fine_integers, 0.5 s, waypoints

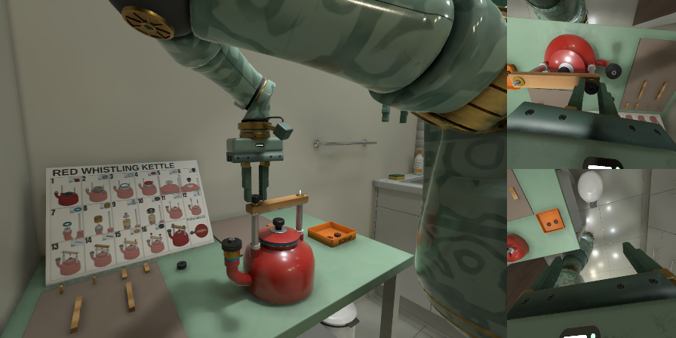R 381 -297 410, 3 1 -100, -1 -100 -1, 110. L 357 308 224, -1 0 -100, 16 99 0, 24. Base. Camera -42 570 345, 83 -54 -13, -54 -84 0
38079,-29687,41041,-31361,113,-421,11000,35742,30784,22436,-2543,-31250,69,2414,0,0,0

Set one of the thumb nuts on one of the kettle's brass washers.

38101,-29685,41036,-31360,113,-420,11000,35821,30736,22299,11759,-29085,65,3908,-2,-1,1
